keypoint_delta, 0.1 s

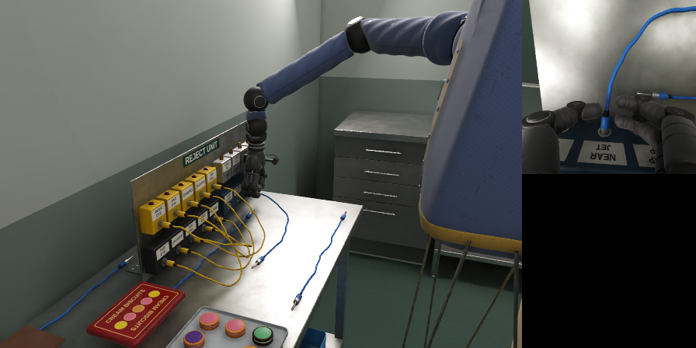R -30 640 1522, -3 100 1, -37 0 -93, 19, tips 0 -22 158, 15 19 160, -15 20 160. Base. Camera 689, -1 35 94, 100 2 0

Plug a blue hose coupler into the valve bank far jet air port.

R506482497502500507497500495t500498500i500504500m500503500 B500500500
